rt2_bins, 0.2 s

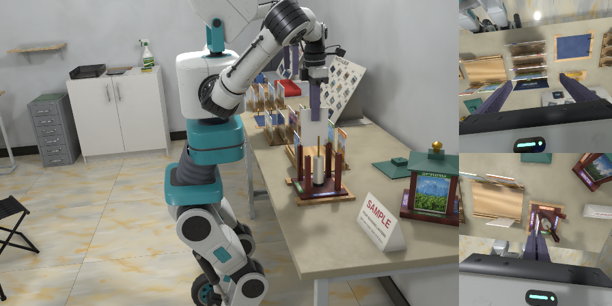R 356 -159 235, 0 0 -100, -4 -100 0, 2. L 420 360 292, 0 0 -100, 0 100 0, 128. Base. Camera -44 -1366 634, 9 92 -37, 99 -13 -7

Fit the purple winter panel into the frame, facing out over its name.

0 128 128 105 128 128 128 255 128 128 128 128 128 128 0 128 128 128
